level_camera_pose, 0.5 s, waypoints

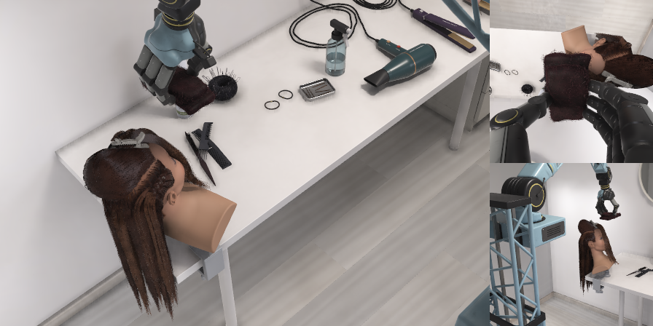R -192 847 1034, -17 97 19, -75 0 -66, 61, tips 0 -46 176, 30 35 178, 0 38 178, -30 34 177. Camera 2094, -4 73 68, 100 6 0
R452712509483597519425500434061t500500500i500500500m500500500r500500500

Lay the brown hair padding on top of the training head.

R449711506483597519425500434046t500502500i500499499m500498500
